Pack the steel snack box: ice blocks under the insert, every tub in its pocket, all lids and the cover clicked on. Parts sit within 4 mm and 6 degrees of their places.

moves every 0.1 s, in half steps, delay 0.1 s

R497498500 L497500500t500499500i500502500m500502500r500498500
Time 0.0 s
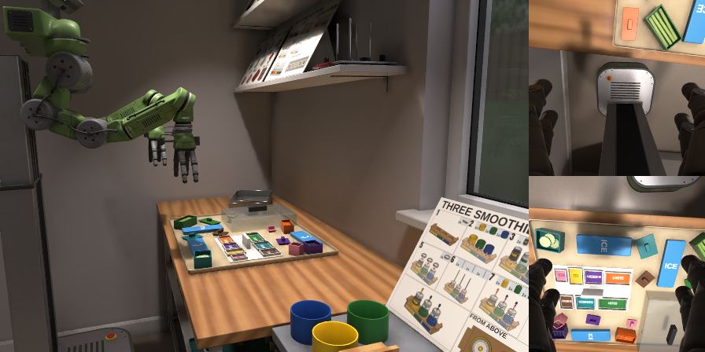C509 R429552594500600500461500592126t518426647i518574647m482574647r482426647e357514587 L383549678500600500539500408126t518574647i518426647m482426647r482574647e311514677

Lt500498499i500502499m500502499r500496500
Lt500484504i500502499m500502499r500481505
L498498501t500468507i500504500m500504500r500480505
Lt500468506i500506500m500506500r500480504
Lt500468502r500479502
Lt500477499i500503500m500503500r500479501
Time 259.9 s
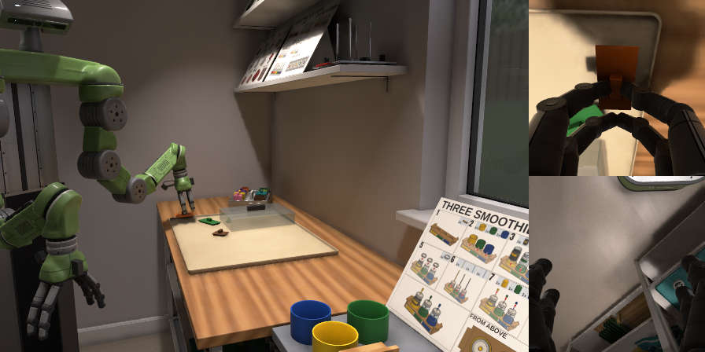C509 R388608458500600500545500590126t518426647i518574647m482574647r482426647e327570496 L414602681516598506471499596006t518510646i518488646m482495644r482506643e374568611

L540470489499538498500
L541476488500540500500t500484492i500525488m500516492r500484492
L541482488500540500500
L541486488497538500500
L540488489497538500500
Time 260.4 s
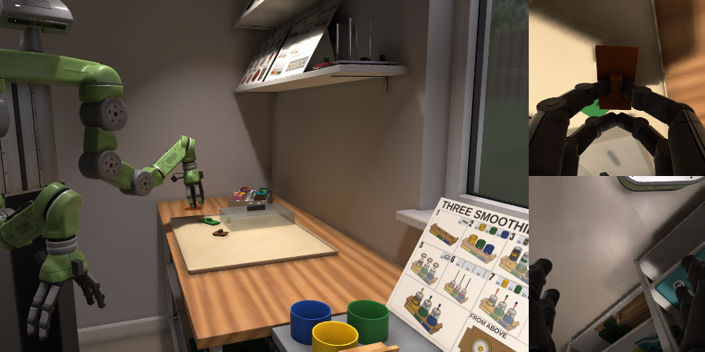C509 R388608458500600500545500590126t518426647i518574647m482574647r482426647e327570496 L425596678517599499507500600006t518510646i518488646m482495644r482506644e379561615

L540488489500538500500
L540488489502540499500
L540490487499540498500
L540490487499538498500
L541488488500538500500t500484493i500524489m500515492r500485493
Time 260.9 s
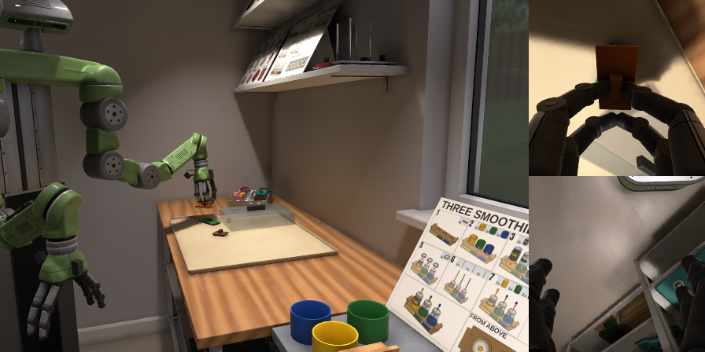C509 R388608458500600500545500590126t518426647i518574647m482574647r482426647e327570496 L437593674515598491542502591006t518510646i518488646m482495644r482506644e385556619

L541488488500538500500
L541490488500538500500
L540490487500538497500t500485493i500522489m500514493r500487493
L539490488500538497500t500487494i500520491m500512495r500489495
L539490488500540500500t500488494i500519492m500510495r500490495
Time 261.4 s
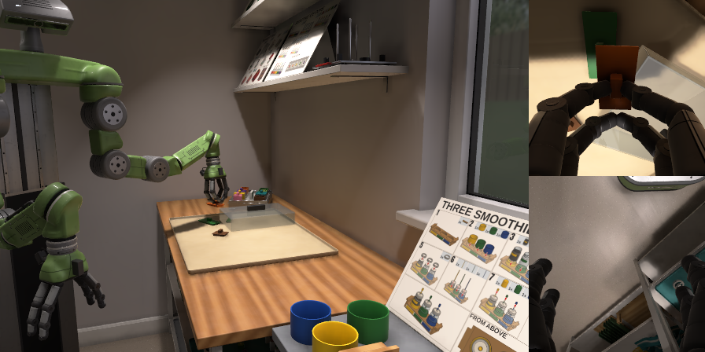C509 R389608458500600500545500590126t518426647i518574647m482574647r482426647e327570496 L448591671511598486571502570006t518510647i518488647m482495644r482506644e393550623

L540490487500540500500t500488495i500518493r500491496
L541488488500538500500t500489495i500517493m500509496r500492496
L541488488500538500500m500508496
L539488488500538500500t500490496i500516493r500493497
L539490488500538497500m500507497
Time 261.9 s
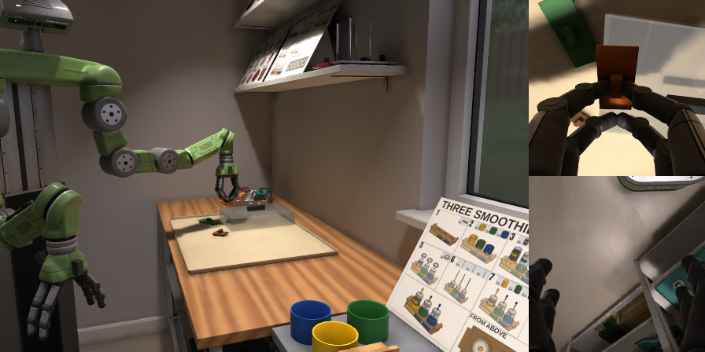C509 R389608458500600500545500590126t518426647i518574647m482574647r482426647e327570496 L460589668504598483592503540007t518510647i518487647m482495644r482506644e402542626

L541490488500538497500i500515494
L540490487500538500500t500490496m500506497r500494497
L540490487500538500500t500491496i500514494r500495498
L539490488502536499500i500513494m500505497
L533492490502532499500i500513495m500505498
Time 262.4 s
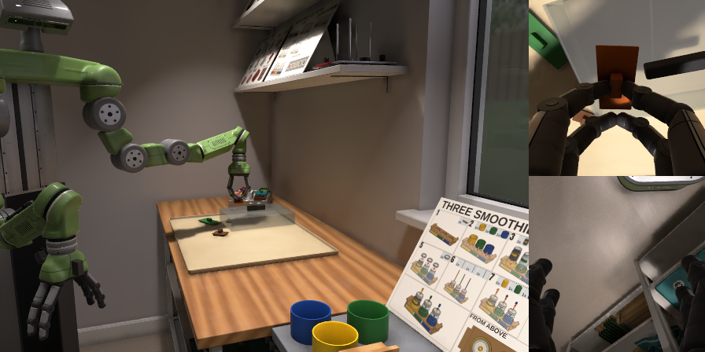C509 R389608458500600500545500590126t518426647i518574647m482574647r482426647e327570496 L471587665498598482600503505007t518510647i518487647m482495644r482507644e412535628

L522492493500524500500
L509494495t500490496i500514494m500507497r500494497
L500496497500502497500
hold
hold
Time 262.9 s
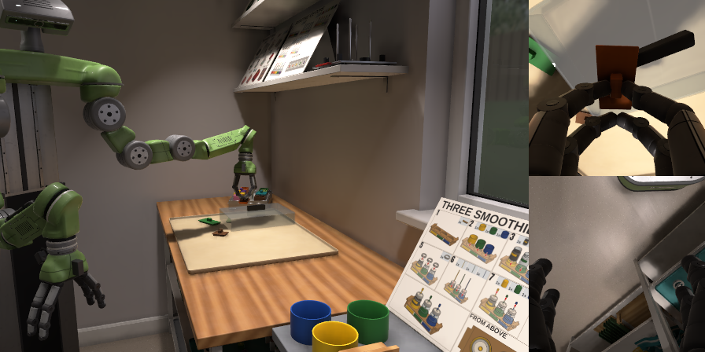C509 R388608458500600500545500590126t518426647i518574647m482574647r482426647e326570496 L475586664496598483600503491007t518510647i518487647m482494644r482506644e417531628

B500501500
Lt500491496m500506497r500495498 B497505500
B493512500
B488520500
B484527500
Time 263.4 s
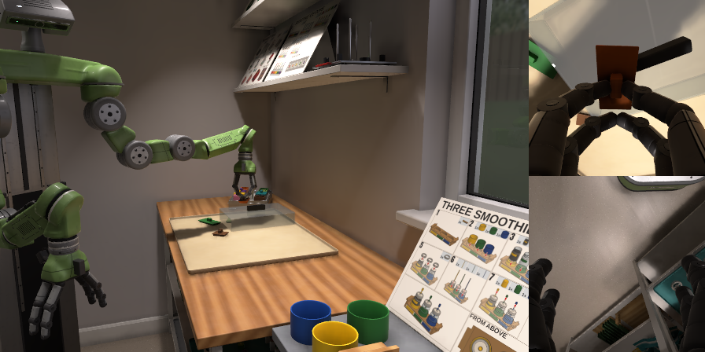C509 R388608462500600500545500590126t518426647i518574647m482574647r482426647e326570502 L475586668496598483600503491007t518510647i518487647m482495644r482507644e416531634

B479534499
B476540499
B472546500
B470550500
B467555499
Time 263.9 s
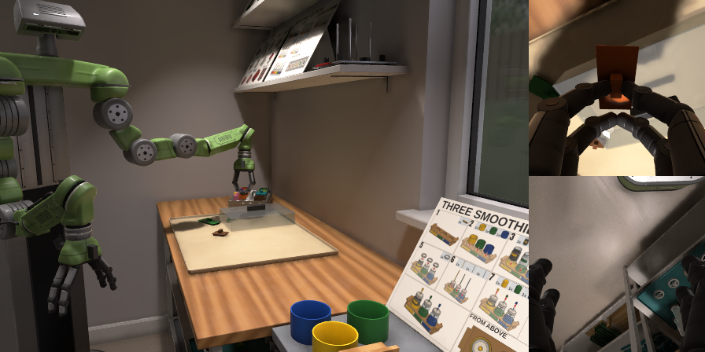C509 R386608485500600500545500589126t518426647i518574647m482574647r482426647e324570521 L473586691496598483600503491007t518510647i518487647m482495644r482507644e415531653

B466558499
B464560499
B463560500
B463561500
B464560499
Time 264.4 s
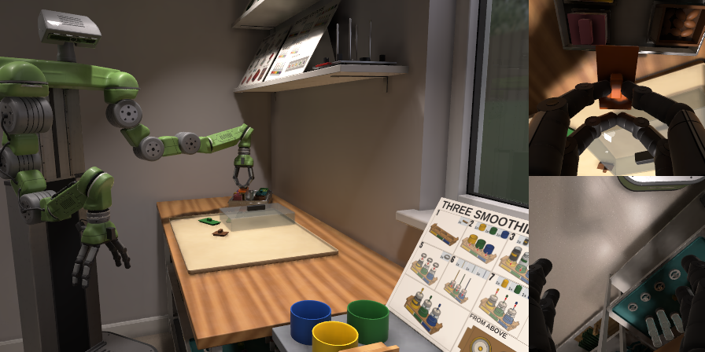C509 R383608522500600500545500589126t518426647i518574647m482574647r482426647e322570557 L471586728496598483600503491007t518510647i518487647m482495644r482507644e412531689

B466558499
B467556500
B469552500
B471548499
B475542499
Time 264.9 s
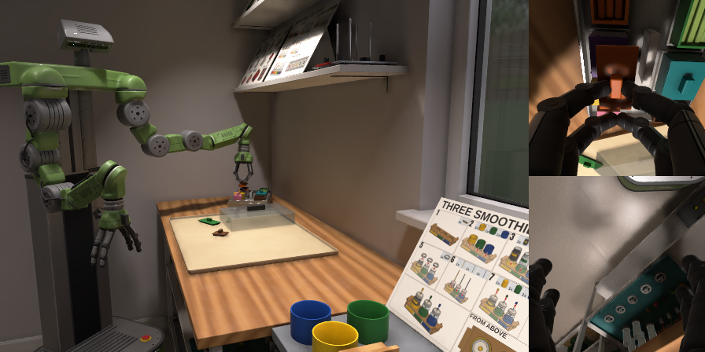C509 R381608557500600500545500589126t518426647i518574647m482574647r482426647e319570593 L469586762496598482600503490007t518510647i518487647m482495644r482507644e410531724

B478536500
B482529500
B487522500
B492515500
B496507500
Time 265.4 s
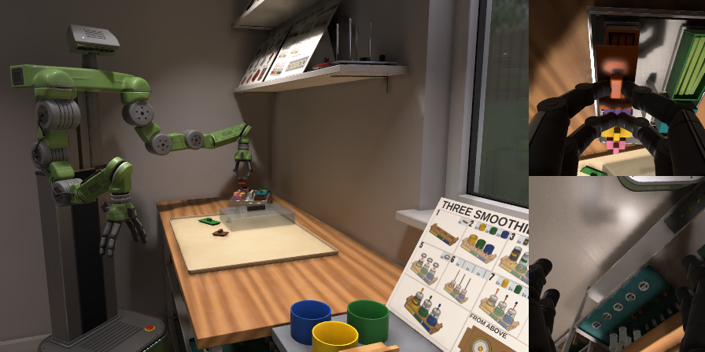C509 R379608577500600500545500589126t518426647i518574647m482574647r482426647e318570615 L467586782496598482600502490007t518510647i518487647m482495644r482507644e408531746

hold
hold
hold
hold
hold
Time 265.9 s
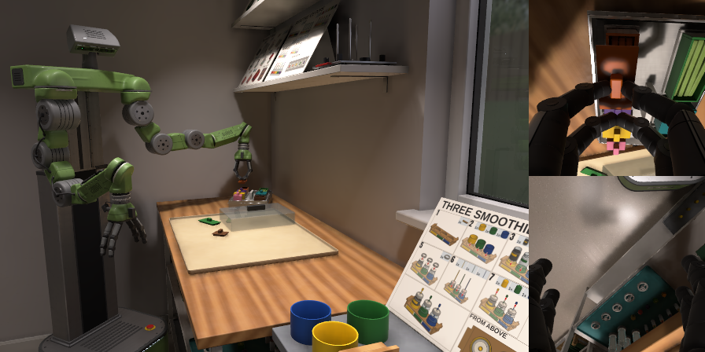C509 R379608576500600500545500589126t518426647i518574647m482574647r482426647e317570616 L467586782496598483599503490007t518510647i518487647m482495644r482507644e408531747

L500504503497500492500
L501508502493500485500
L500514500495500484500
L502518499496500485500
L500520497
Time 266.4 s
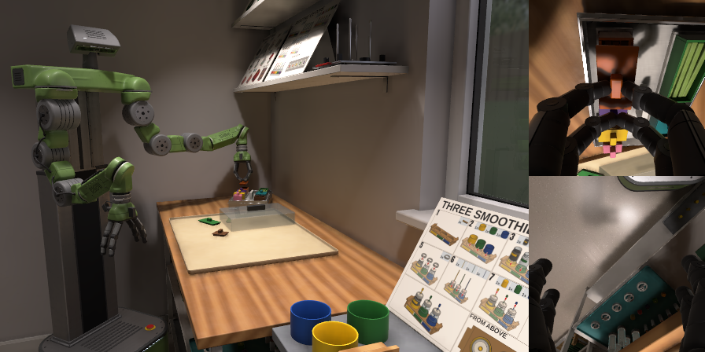C509 R379608577500600500545500589126t518426647i518574647m482574647r482426647e317570616 L468589782505598479599493490007t518510647i518487647m482495644r482507644e406535747

L499518496498498497500
L498516497
L494516499
L494508505
L492502509503500500500
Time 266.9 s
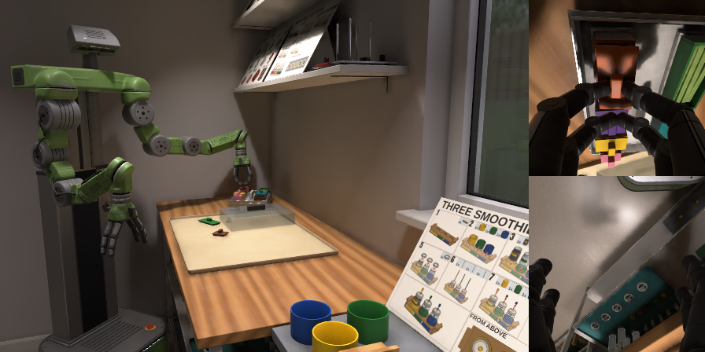C509 R379608577500600500545500589126t518426647i518574647m482574647r482426647e317570616 L468594782507597478599491491007t518510647i518487647m482495644r482507644e404540747

L495502504507500510500
L502506496512500519500
L504506495509500515500
R499500498 L501506494505500509500t500490496m500507497r500494497
L498512497i500515494r500493497
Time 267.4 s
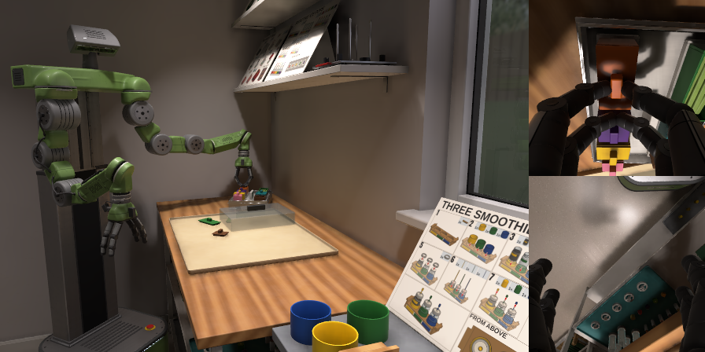C509 R379608577500600500545500589126t518426647i518574647m482574647r482426647e317570616 L469595783498599484600501491007t518510647i518488647m482495644r482507644e408537747

L496522498t500489495
L496524498
Li500516493m500509496r500492496
Lt500487494i500519492m500511495r500489495
Lt500485493i500521491m500513493r500487494
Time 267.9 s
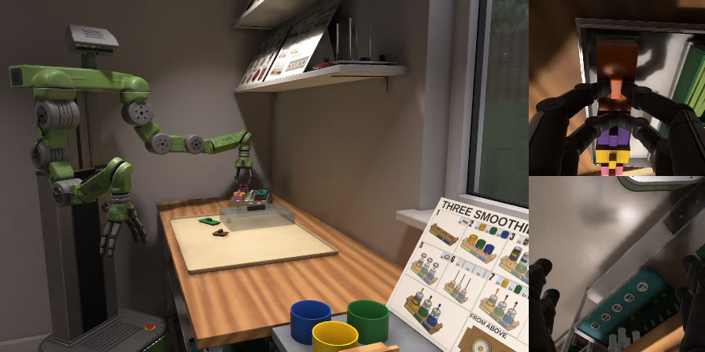C509 R379608576500600500545500589126t518426647i518574647m482574647r482426647e317570616 L469596783497599486600501491007t518510646i518487646m482495644r482506644e409537746

Lt500488495i500517493m500511495r500489495
L496514498t500496498i500506498m500504498r500497498
L497508500t500501500i500499500m500499500r500501500
L497504500t500502500m500498500r500502500
L496500498t500503500i500498500m500498500r500502500
L496498498t500503500i500498500m500498500r500502500
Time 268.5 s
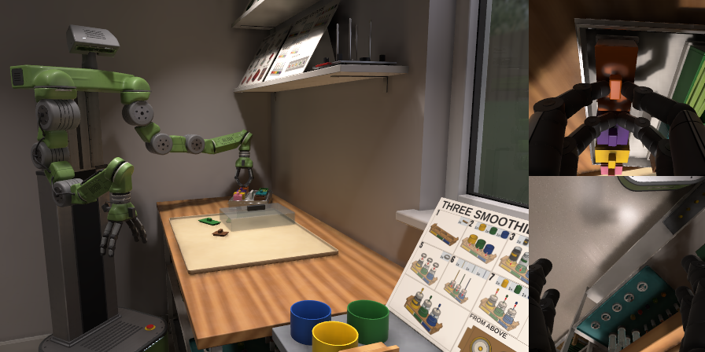C509 R379608577500600500545500589126t518426647i518574647m482574647r482426647e317570616 L469596783497599485600502491009t518511646i518486646m482493644r482508644e409537747

L498494497t500507501i500494501m500493501r500506501
L501474492502502499500t500508501i500493501m500492502r500507502
L509454478504502499500t500505501i500495501m500492502r500507502
L528462448512502496500t500501500i500500501
L543484421518502494500i500502500m500496501r500503501
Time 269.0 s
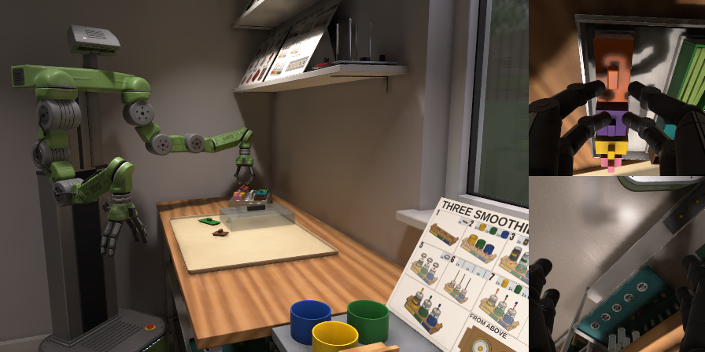C509 R379608577500600500545500589126t518426647i518574647m482574647r482426647e317570616 L470591781497599486600502490023t518519647i518480646m482486646r482515646e409535745

L545498420519502495500
L535502438515502496500
L519504465r500501500
L504500489502500499500
hold
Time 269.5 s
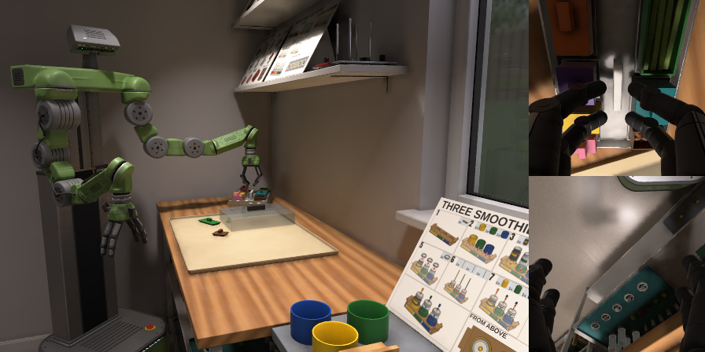C509 R379608576500600500545500589126t518426647i518574647m482574647r482426647e317570616 L480590765500600500599500489021t518518647i518481647m482482647r482518647e410540733

hold
hold
hold
L498498497
hold
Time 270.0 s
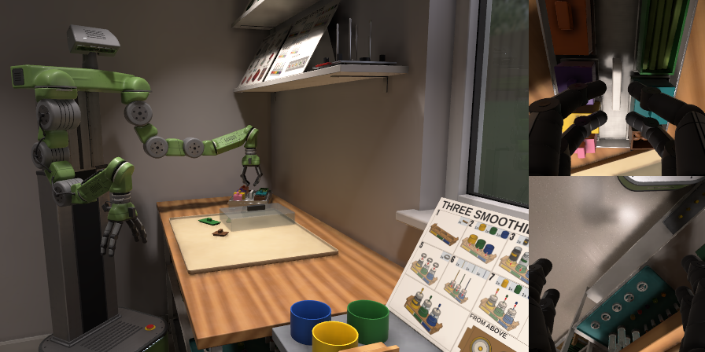C509 R379608577500600500545500589126t518426647i518574647m482574647r482426647e317570616 L480590765501600500599499489021t518518647i518481647m482482647r482518647e410540733

hold
hold
L497518500t500498499i500502499m500503499r500498499
L497538500t500492497i500510496m500511496r500490496
L496542501t500498499i500502499m500503499r500498499
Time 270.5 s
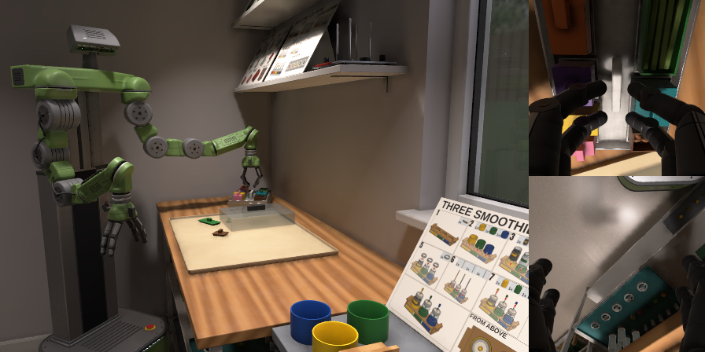C509 R379608577500600500545500589126t518426647i518574647m482574647r482426647e317570616 L480594765500600500599500489016t518516646i518484645m482485646r482516645e410542733

L497534500t500494498i500509497m500509497r500491497
L497526500t500503502i500497502m500495502r500504502
L497516500
Li500495503m500494503r500506503
Lm500497501r500503502
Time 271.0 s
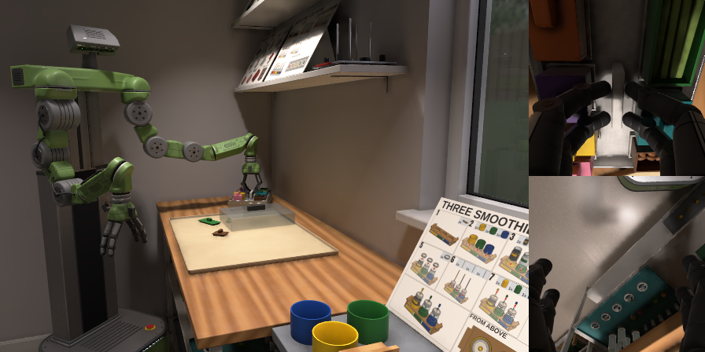C509 R379608577500600500545500589126t518426647i518574647m482574647r482426647e317570616 L480600765500600500599499489014t518515647i518486646m482486646r482515646e410545733

hold
L497502500i500498501r500503502
Lt500497500i500502501m500502501r500499501
Lt500494500i500505500m500504500r500496500
Li500506500m500505500r500495500
Lt500494497i500509496m500509496r500490496
Lt500483491i500525486m500525487r500475486
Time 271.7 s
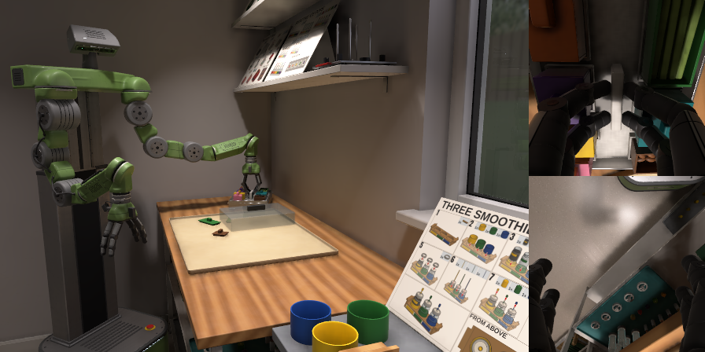C509 R379608577500600500545500589126t518426647i518574647m482574647r482426647e317570616 L480601765501600500599499489009t518512647i518487647m482487647r482512647e410545733

Lt500475485i500537476m500536477r500464476
Lt500476486i500534478m500534479r500465478
L497500500t500475485i500537476m500536477r500463476
Lt500474484i500538474m500537475r500462474
Lm500538474r500461473
Lt500473484i500539473
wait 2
L497492500499500496500
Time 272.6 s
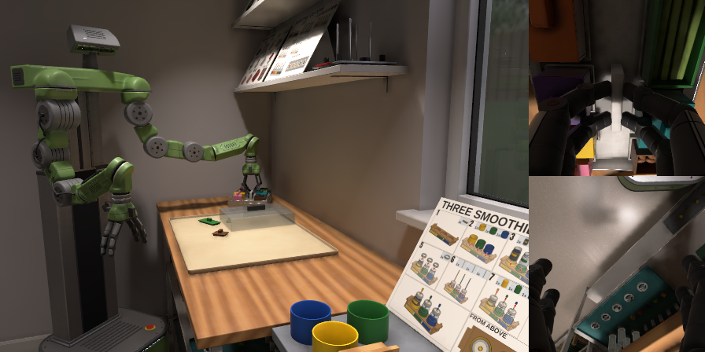C509 R379608577500600500545500589126t518426647i518574647m482574647r482426647e317570616 L480601765500600500599500489005t518510645i518489646m482489646r482510646e410545733

L496484501500498493500
L496474501
L497462500
L499458498
L499458498
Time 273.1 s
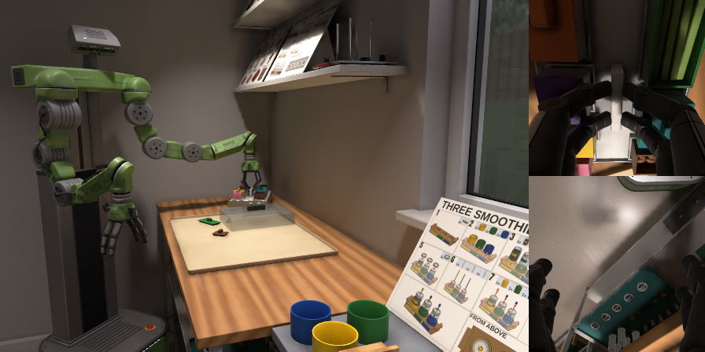C509 R379608577500600500545500589126t518426647i518574647m482574647r482426647e317570616 L480596765503600500599497490005t518510645i518489646m482489646r482510646e408545732

L499470498
hold
hold
L497494500
hold
hold
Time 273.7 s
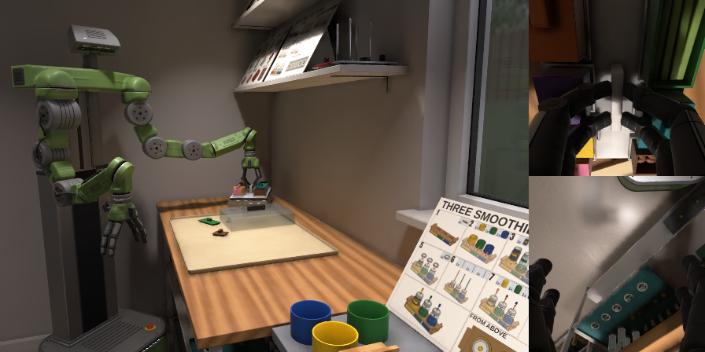C509 R379608577500600500545500589126t518426647i518574647m482574647r482426647e317570616 L480593765503600500599497490005t518510645i518489646m482489646r482510646e409543733

hold
hold
L496492501
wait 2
L498494497
L496494488500498500500
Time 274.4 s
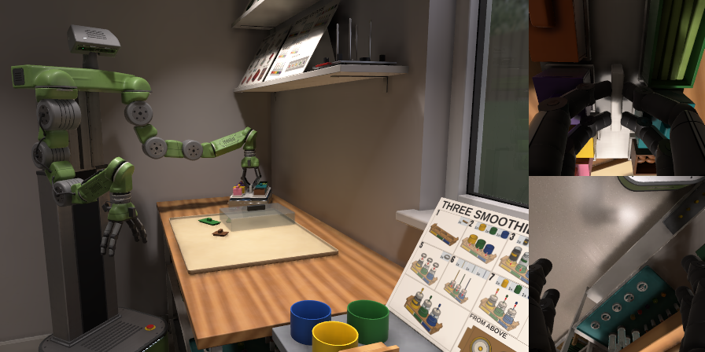C509 R379608577500600500545500589126t518426647i518574647m482574647r482426647e317570616 L480592765503600500599497490005t518510645i518489646m482489646r482510646e409543733

L494494472500494500500
L493494458500490500500
L492492451502488499500
L491492446500488500500
L491494446500486500500
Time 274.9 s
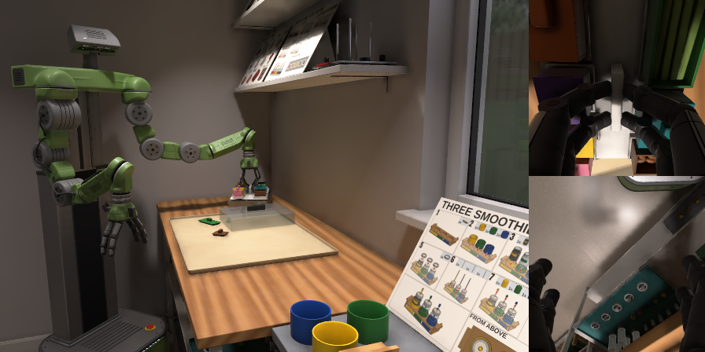C509 R379608577500600500545500589126t518426647i518574647m482574647r482426647e317570616 L479592756503600500600497497005t518510645i518489646m482489646r482510646e406545729

L492494451500488500500
L493496458500490500500
L494498469500492500500
L494502479
L496504488
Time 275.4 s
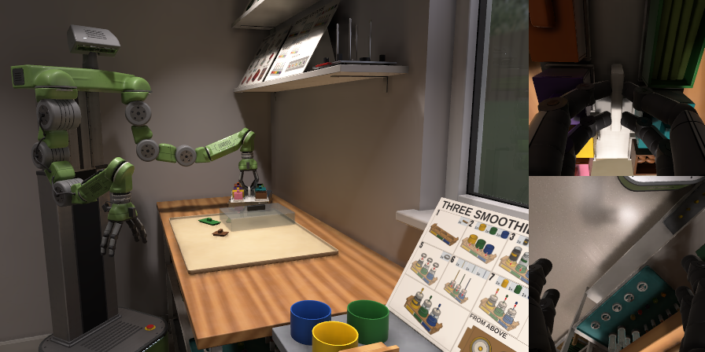C509 R379608577500600500545500589126t518426647i518574647m482574647r482426647e317570616 L477593745503600501600497507005t518510645i518489646m482489646r482510646e404548723

L497504492
L498502497499500498500
L497502500
L496500501
hold
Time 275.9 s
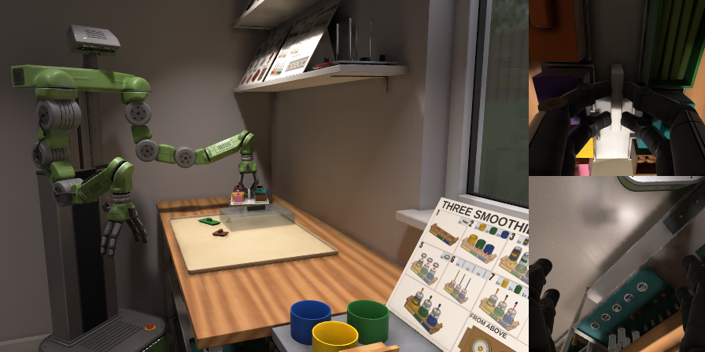C509 R379608577500600500545500589126t518426647i518574647m482574647r482426647e317570616 L477596744504600500600496507005t518510645i518489646m482489646r482510646e403550722

hold
L499496498
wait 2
L497500500t500486493i500521489m500521489r500478489
Lt500499500i500501500m500501500r500499500
Lt500501500i500499500m500499500r500501500
Lt500501500i500499500m500499500r500501500
Lt500502499i500499499m500499499r500502499
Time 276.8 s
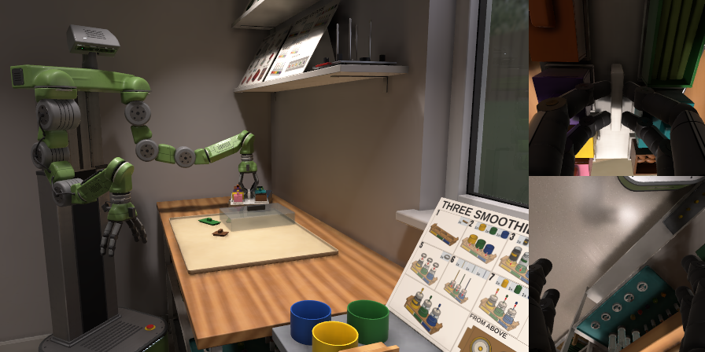C509 R379608577500600500545500589126t518426647i518574647m482574647r482426647e317570616 L477595744504600500600496507009t518513646i518487647m482487646r482512646e403550722

hold
Li500499500m500499500r500502500
hold
Lt500499500i500498500
Li500498500m500498500r500503500
L497500500
L497498500r500503501
L498484501i500498501
L496462505m500498501r500504501
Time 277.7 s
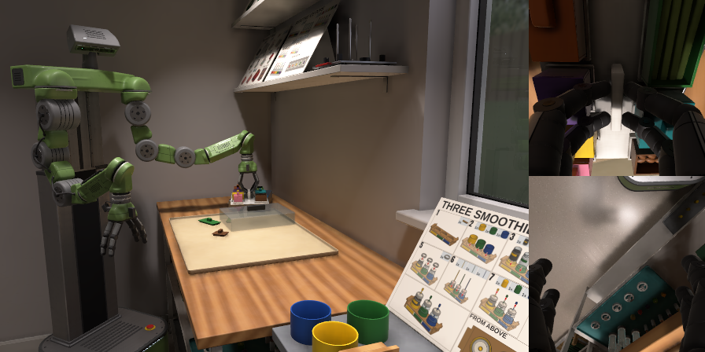C509 R379608577500600500545500589126t518426647i518574647m482574647r482426647e317570616 L477595744504600500600496507012t518514645i518486646m482486645r482514646e403550722

L496454528500502500500r500501500
L493466566500508503500t500501501r500501500
L494482593500512503500t500502501i500499500
L494494603500514503500t500502501
L494502603500514503500t500502500
